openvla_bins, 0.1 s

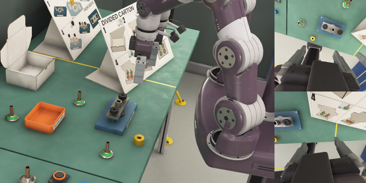R 60 -132 1713, -12 84 52, 13 -51 85, 94. L 11 -62 1458, -12 84 52, 13 -51 85, 94. Base. Camera 948, 12 -84 -52

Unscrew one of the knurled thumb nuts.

125 130 126 126 142 136 255 127 134 124 128 128 128 255 128 128 128
